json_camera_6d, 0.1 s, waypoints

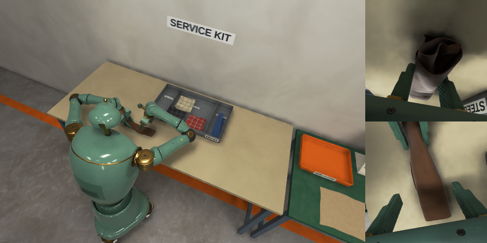R -272 14 1484, -38 46 80, 40 -70 59, 80. L -382 23 1559, 44 71 55, 41 -70 59, 36. Base. Camera 1287, 7 -62 -78
{"right": {"position": [-0.272, 0.014, 1.484], "rotation": [-0.832, -0.549, -0.078, 0.403, -0.695, 0.595], "gripper": 0.080}, "left": {"position": [-0.382, 0.023, 1.559], "rotation": [-0.801, 0.034, 0.598, 0.409, -0.699, 0.587], "gripper": 0.036}, "base": [0.000, 0.000, 0.000]}

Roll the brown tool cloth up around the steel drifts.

{"right": {"position": [-0.272, 0.015, 1.484], "rotation": [-0.832, -0.549, -0.078, 0.403, -0.695, 0.595], "gripper": 0.080}, "left": {"position": [-0.380, 0.017, 1.551], "rotation": [-0.813, 0.011, 0.582, 0.411, -0.697, 0.587], "gripper": 0.019}, "base": [0.000, 0.001, 0.000]}
